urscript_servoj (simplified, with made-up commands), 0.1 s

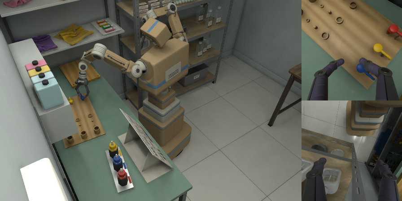R joints 144 18 -97 109 -83 47 90, 314 -146 238, 0 0 -100, 0 100 0, 126, tips 0 -74 146, 0 74 147. L joints -28 144 -3 100 -58 25 -35, 320 589 96, -16 35 -92, 92 39 -2, 38, tips 0 28 146, 0 -27 147. Torso joints 349. Base. Camera -1083 1292 1400, 50 -53 -68, -73 -68 -1
right: servoj([2.5193, 0.3182, -1.6853, 1.8963, -1.4572, 0.8290, 1.5785])
right: rq_move(0)
right: set_thumb([0.000, -0.074, 0.146])
right: set_index([0.000, 0.074, 0.147])
left: servoj([-0.4837, 2.5144, -0.0605, 1.7392, -1.0107, 0.4338, -0.6152])
left: rq_move(177)
left: set_thumb([0.000, 0.028, 0.146])
left: set_index([0.000, -0.027, 0.147])
set_torso([0.349])
set_base([0.000, 0.000, 0.0000])

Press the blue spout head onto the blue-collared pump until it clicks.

right: servoj([2.5194, 0.3179, -1.6843, 1.8962, -1.4572, 0.8307, 1.5794])
left: servoj([-0.6209, 2.5764, 0.0224, 1.6363, -1.0048, 0.4652, -0.5511])
left: set_index([0.000, -0.027, 0.146])
